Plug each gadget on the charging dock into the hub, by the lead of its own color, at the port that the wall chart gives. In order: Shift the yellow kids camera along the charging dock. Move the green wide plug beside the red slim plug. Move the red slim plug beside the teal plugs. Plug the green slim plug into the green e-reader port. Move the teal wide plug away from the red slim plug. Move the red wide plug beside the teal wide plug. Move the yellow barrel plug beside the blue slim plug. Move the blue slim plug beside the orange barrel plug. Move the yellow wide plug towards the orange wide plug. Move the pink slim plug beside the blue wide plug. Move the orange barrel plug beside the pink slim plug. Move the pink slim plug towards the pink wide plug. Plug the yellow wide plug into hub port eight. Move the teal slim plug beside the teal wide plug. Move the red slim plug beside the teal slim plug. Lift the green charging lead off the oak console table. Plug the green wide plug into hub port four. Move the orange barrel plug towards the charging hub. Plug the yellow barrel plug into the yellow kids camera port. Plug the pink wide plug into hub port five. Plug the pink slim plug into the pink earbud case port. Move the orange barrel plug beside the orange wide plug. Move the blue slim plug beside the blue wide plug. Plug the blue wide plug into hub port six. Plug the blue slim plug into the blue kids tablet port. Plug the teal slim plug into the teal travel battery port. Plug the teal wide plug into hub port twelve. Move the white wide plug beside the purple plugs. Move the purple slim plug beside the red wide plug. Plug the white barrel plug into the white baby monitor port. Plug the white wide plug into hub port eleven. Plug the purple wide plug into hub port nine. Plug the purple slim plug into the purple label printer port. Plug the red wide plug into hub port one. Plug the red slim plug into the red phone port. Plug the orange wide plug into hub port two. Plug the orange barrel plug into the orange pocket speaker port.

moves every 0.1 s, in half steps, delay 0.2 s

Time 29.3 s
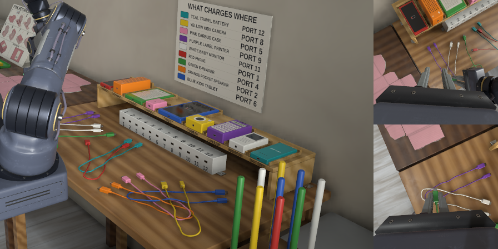C521 R380649686488592537596500529012e422566601 L389615711534594503509500400030e346529640

R600440513501558498500
R604456507501560498500
R608490498500558500500e516496496
R611520489500554500500
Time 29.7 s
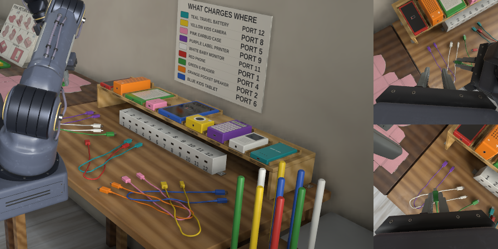C521 R401636689505592539599500487012e423557596 L389615711534594503509500400030e346529640

R616536484501552498500
R612540483501552498500
R608540484500552500500
R605538487500548500500
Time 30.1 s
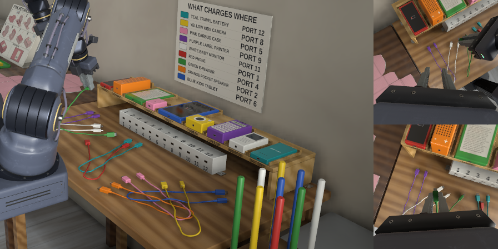C521 R425640688520592535586500449012e426557595 L389615711534594503509500400030e346529640

R592532498501536498500
R578526511501524498500
R558520522500512500500
R545514525
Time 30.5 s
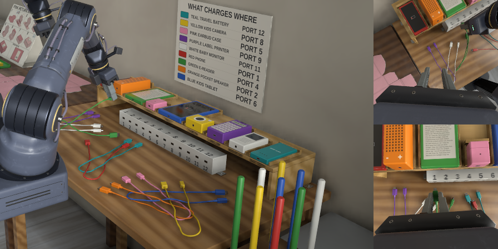C521 R445648687530592527567500426012e430562598 L389615711534594503509500400030e346529640

R524506517
R509500505502500499500
hold
hold
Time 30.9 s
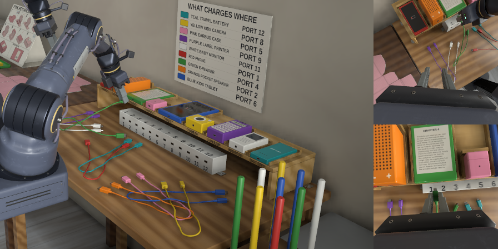C521 R453650691531592525564500423012e433571602 L389615711534594503509500400030e346529640

hold
hold
hold
R508498502
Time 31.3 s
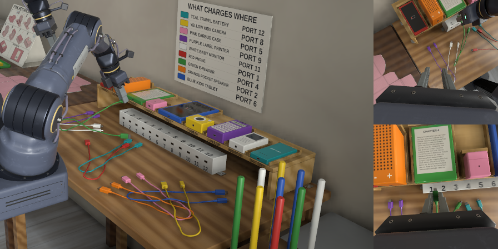C521 R453650691531591526564500423012e433570602 L389615711534594503509500400030e346529640

R517500507
R520500510
R518500509
R516498511
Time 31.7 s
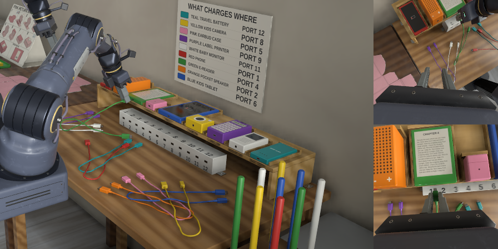C521 R455650692531591526564500423012e434572602 L389615711534594503509500400030e346529640

R516498511
R521498514
R526500519
hold
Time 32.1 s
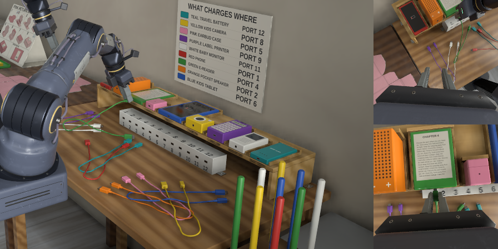C521 R457650694530592524564499423012e435576604 L389614711534594503509500400030e346529640

hold
R509498506
R501498498
R499498498
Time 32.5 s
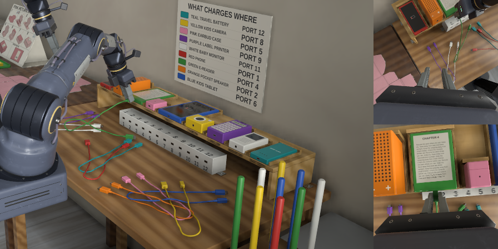C521 R458650695530592524564499423012e435579605 L389614710534594503509500400030e346529640

hold
hold
hold
R501498498500500500512
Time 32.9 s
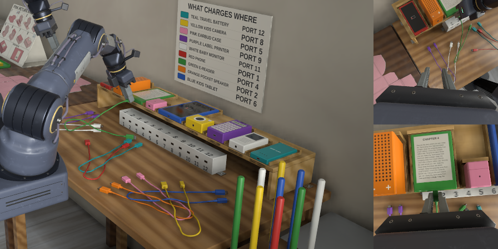C521 R458651695531592525564500423012e435576604 L389615711534594503509500400030e346529640

hold
hold
hold
R499498498
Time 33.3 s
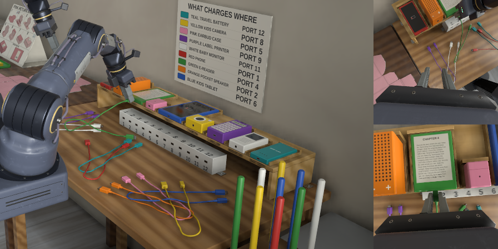C521 R458650695531592525564499423020e435576604 L389615711534594503509500400030e346529640

hold
R497492495502500501505
R494472486502498501500
R489456470500496500500
R491462442500490500500
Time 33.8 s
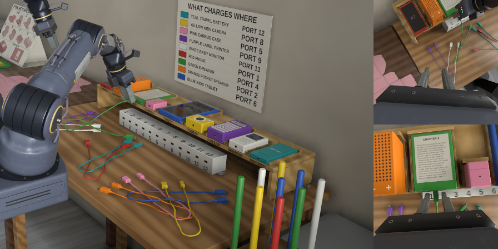C521 R458650695531592526564500423029e435576604 L389615711534594503509500400030e346529640

R494478415498484499500
R498488394498478501500e535406426
R498494377498474501500e540410415
R498506371497472503500
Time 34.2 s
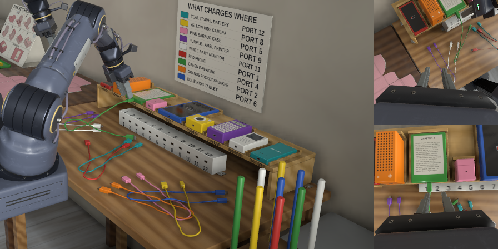C521 R456644684529592528569500428029e437560595 L389615711534594503509500400030e346529640

R495522381497474503500
R498548410498478501500
R499574450498484501500
R499580479498490501500
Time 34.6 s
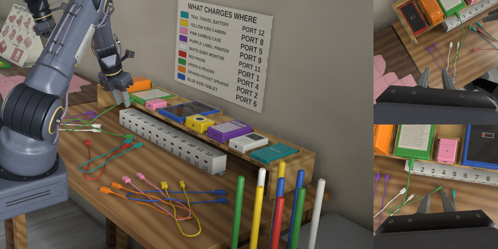C521 R455645660522592532582500442029e444543578 L389614711534594503509500400030e346529640

R501572490498494499500
R499546496
R499520498500498500500
hold
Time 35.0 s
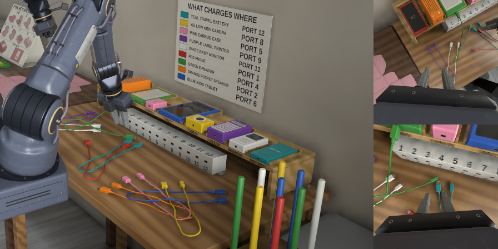C521 R456660653519593533586500450029e445547582 L389615711534594503509500400030e346529640

hold
R501500498
R510518503
R519538507500502500500
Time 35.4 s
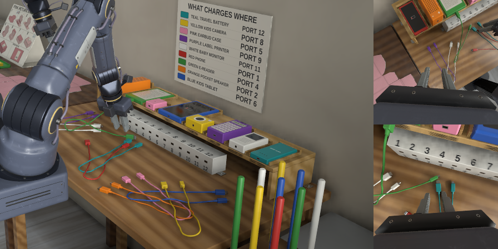C521 R455663653519593533587500450029e444548583 L389614711534594503509500400030e346529640

R521546508
R516540509
R512536509
R508530508
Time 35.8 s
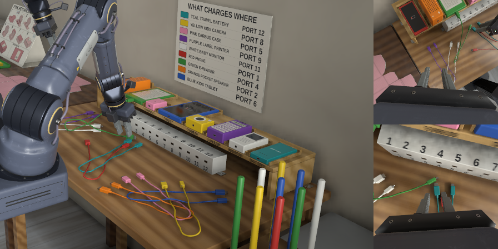C521 R458669655519593532586500450029e445553587 L389615711534594503509500400030e346529640

R505518505
hold
hold
R499498496500500500470
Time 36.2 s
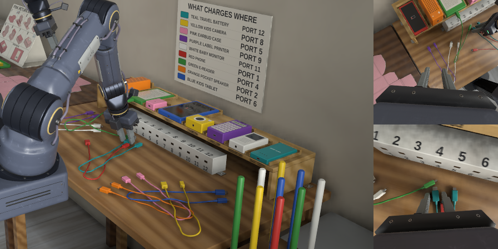C521 R460676657519593532586500450029e446558591 L389615711534594503509500400030e346529640

hold
hold
hold
hold
hold
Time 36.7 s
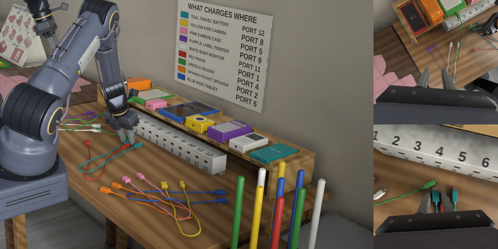C521 R460676657519593532586500450020e446558591 L389615711534594503509500400030e346529640

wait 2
R486480496500492500500
R469460494500482500500
R452444493502472501500
R440440492502466501500
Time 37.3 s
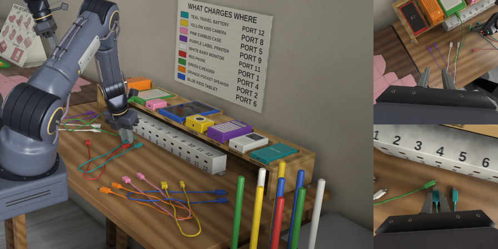C521 R459675657518593532587500452016e446558590 L389615711534594503509500400030e346529640

R420450489500454500500
R404468486500442500500
R390484485500432500500
R386494485499430502500
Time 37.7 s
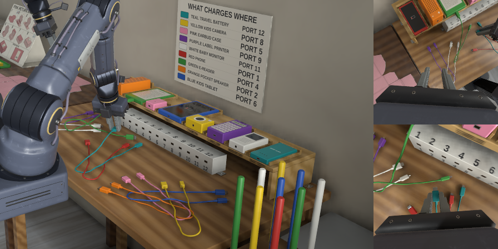C521 R447664655510593537597500475016e448550583 L389614711534594503509500400030e346529640

R384498485499428502500e538528506
R384502483500428500500e536538514
R399516481500436500500e523544523
R414534481499446502500
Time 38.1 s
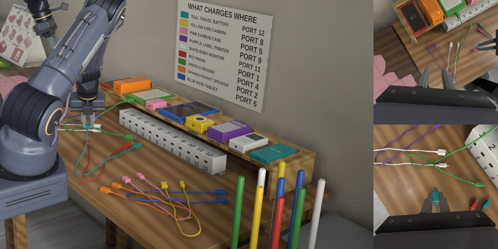C521 R423662653491593536597500525016e453551582 L389614711534594503509500400030e346529640

R436544485499458502500
R460548487500472500500
R478544490502484501500
R489534493502492501500
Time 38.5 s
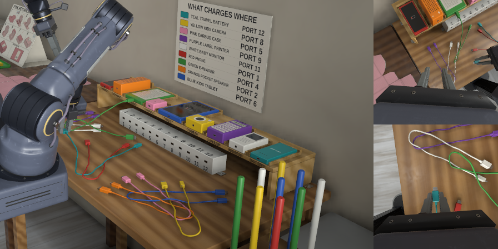C521 R405668650477593529579500561016e456561587 L389615711534594503509500400030e346529640

R495518495
hold
hold
hold
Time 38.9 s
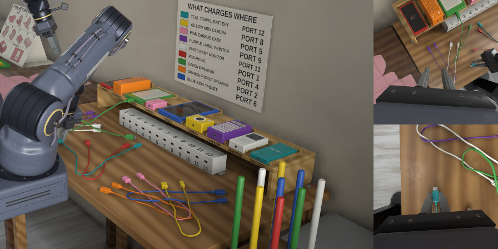C521 R402675649475593528574500567016e454565591 L389615711534594503509500400030e346529640

R501498498500500500512
hold
hold
hold
hold
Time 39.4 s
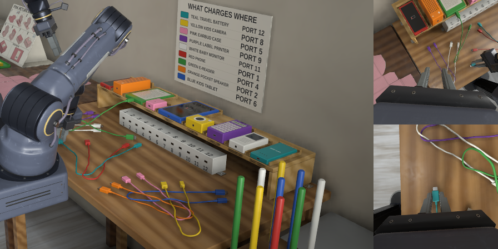C521 R402675649475593528574500567025e454565591 L389615711534594503509500400030e346529640

hold
R499486498
R499462498
R501434498
R501412498
R503400497500502500500
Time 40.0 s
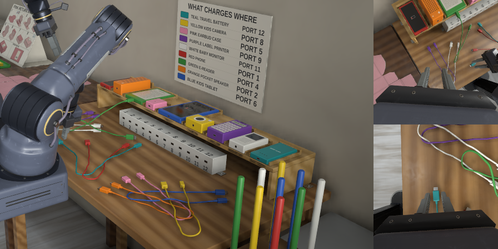C521 R402672649475593528574500567028e455564590 L389615711534594503509500400030e346529640

R507396496500504500500
R531410494500514500500
R569436490500530500500e525462440
R595470485500544500500
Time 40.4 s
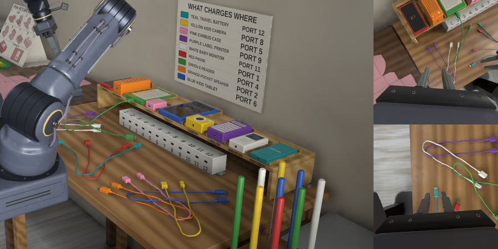C521 R403652648475593529575500566028e458554581 L389615711534594503509500400030e346529640

R604506483500550500500
R582540487500542500500
R550570493500528500500
R518580495500516500500
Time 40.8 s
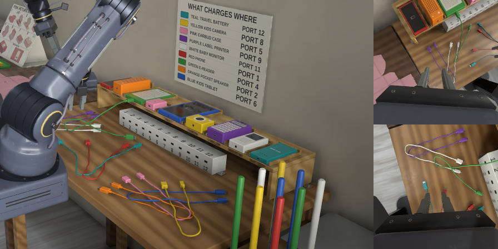C521 R420645646484593534590500543028e461547569 L389614711534594503509500400030e346529640

R505572495500510500500
R501546496
R499522498500502500500
hold
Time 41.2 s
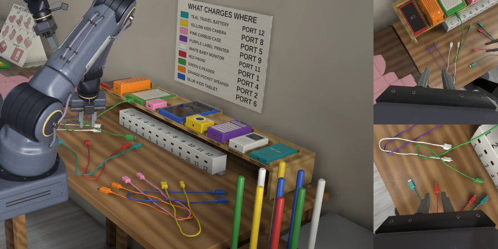C521 R427660645489593536596500528028e458549575 L389615711534594503509500400030e346529640

R499498498
hold
hold
R500520506
R500540515
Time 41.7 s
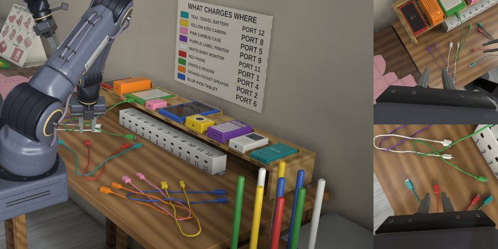C521 R427663645489593536596500527028e456550577 L389615711534594503509500400030e346529640

R498548516
R498540514
R497536510
R497530510
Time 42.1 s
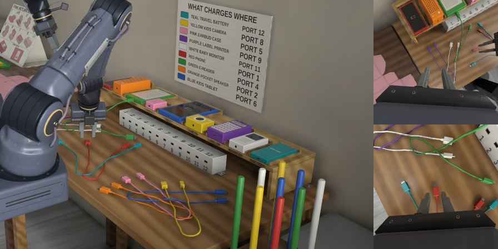C521 R427669648489593536596500528028e455554582 L389615711534594503509500400030e346529640

R499516504
hold
R499498498
R499498498500500500472
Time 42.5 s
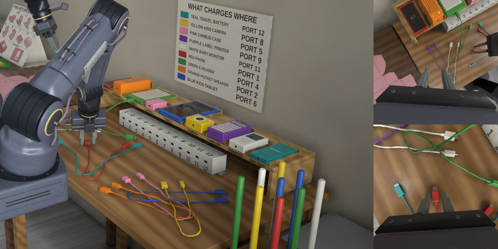C521 R426676650489593536596500528028e453558587 L389615711534594503509500400030e346529640

hold
hold
hold
hold
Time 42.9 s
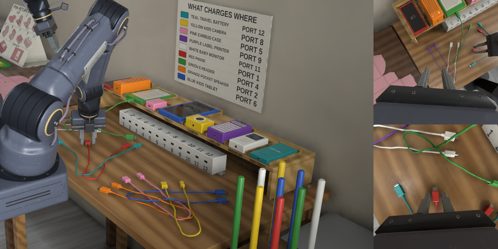C521 R426676650489593536596500528027e453558587 L389615711534594503509500400030e346529640

hold
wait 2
R493478494500498500500
R484454489500494500500
R470438481501486498500
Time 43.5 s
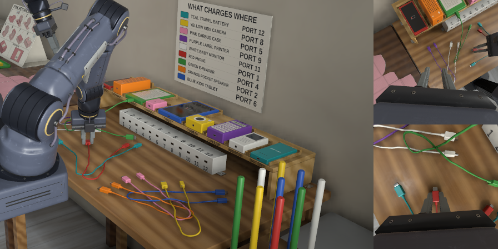C521 R426676650489593536596500528016e453558587 L389615711534594503509500400030e346529640

R452442472500480500500e512474470
R426460461500474500500e496478482
R407482452500468500500
R404504451500468500500
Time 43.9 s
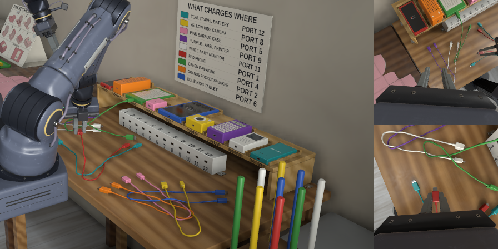C521 R418664646486593535593500538016e454552581 L389614711534594503509500400030e346529640

R413520455500470500500
R435538464499476502500
R465548478499486502500
R483546487500492500500
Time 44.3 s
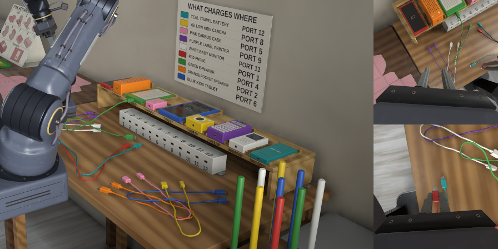C521 R399666637479593531582499558016e447550583 L389615711534594503509500400030e346529640

R491536494
R497518497
hold
hold
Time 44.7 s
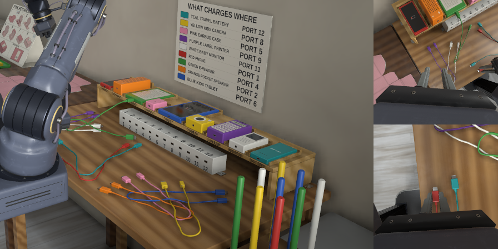C521 R396675635477593529579500562016e438553589 L389615711534594503509500400030e346529640

hold
R499500498500500500512
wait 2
R501498496
hold
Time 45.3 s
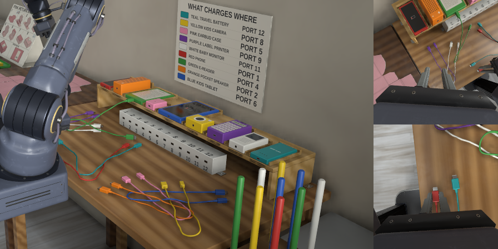C521 R396675635477593529579500562016e437553590 L389615711534594503509500400030e346529640

R501498498
R501484498502500501496
R499460498
R499434498
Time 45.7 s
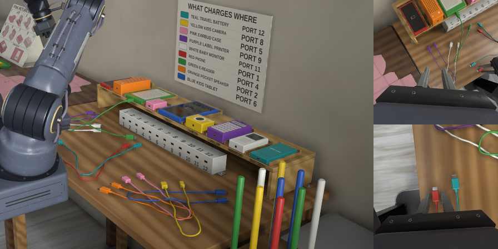C521 R396675635477593529579500562028e437553590 L389615711534594503509500400030e346529640

R501412498
R505400495
R508398492
R532410480498504501500
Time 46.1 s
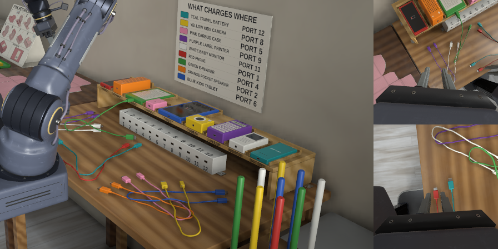C521 R396660635477593530579499562024e446548582 L389615711534594503509500400030e346529640

R568436463498508501500e564478418
R599466448500510500500e568484409
R614488440500512500500
R617498436500512500500
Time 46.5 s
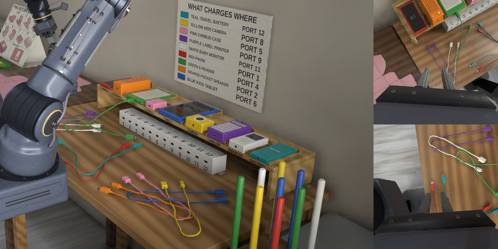C521 R406644630478593530581500558024e457542567 L389615711534594503509500400030e346529640

R617500436500512500500
R619500437500512500500
R621500436500514500500
R619500435500514500500
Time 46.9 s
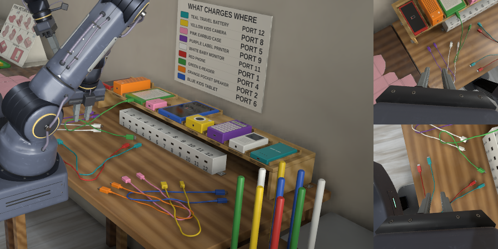C521 R430643617481593533586500551024e469540546 L389615711534594503509500400030e346529640

R621500436500514500500
R621500437498512499500
R619500437498512499500e508516417
R619500437501514498500e504516424
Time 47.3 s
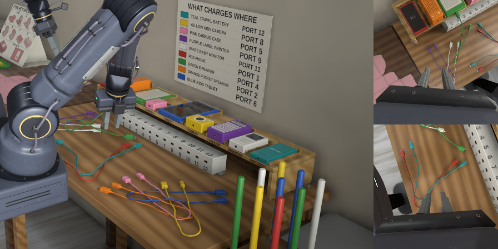C521 R456643604483592535590500543024e474541524 L389614711534594503509500400030e346529640

R619500437501514498500
R621500436500514500500
R616500438500512500500
R614508438498514499500
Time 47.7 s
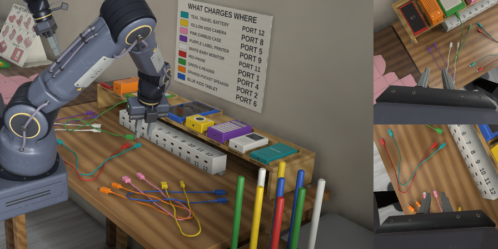C521 R481643591487593536594500534024e475544507 L389614711534594503509500400030e346529640

R605520443498514499500
R582542456501514498500
R546568475501512498500
R518580488501510498500
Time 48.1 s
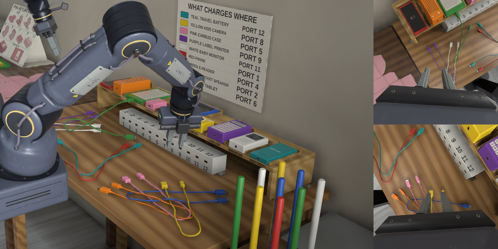C521 R504646579490593536597501525024e476549499 L389614711534594503509500400030e346529640

R505574497500510500500
R498552499
R498524499
hold
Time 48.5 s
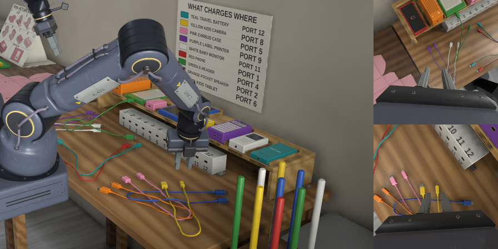C521 R508661576493592537598501518024e483557499 L389614711534594503509500400030e346529640

hold
R498498499
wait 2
R498498499
hold
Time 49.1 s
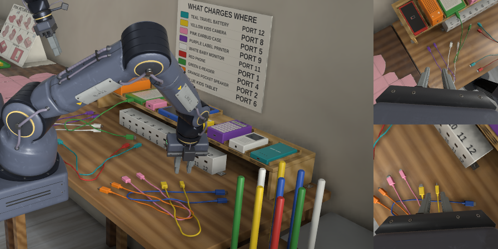C521 R508663576493593537598500517024e484559500 L389614711534594503509500400030e346529640

hold
R498520506e513518506
R501542511e525532515
R503548513e527534522
R501542513e522526518
R497536512e518522517
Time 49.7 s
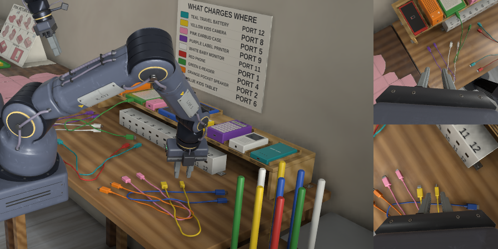C521 R508668578493593537598501518024e487562502 L389614711534594503509500400030e346529640

R497528510e514520516
R498516506e509512511
R499506502e505506504
Re501500502
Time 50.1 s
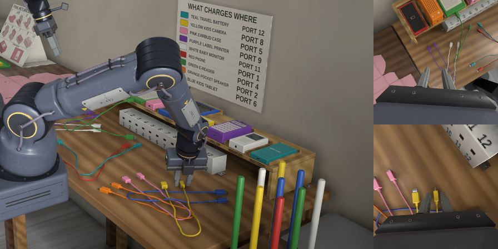C521 R508676581493593537598500518024e491567505 L389614711534594503509500400030e346529640

R498498499501500498476
hold
hold
hold
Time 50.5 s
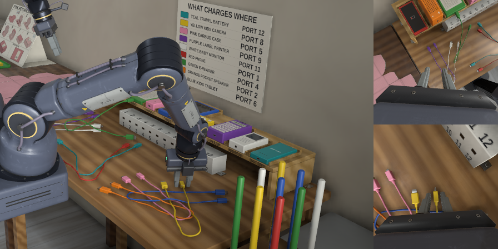C521 R508676581494593537598500517024e491567506 L389614711534594503509500400030e346529640

hold
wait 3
R510480494500510500500
R524460488500520500500
R541448480500534500500
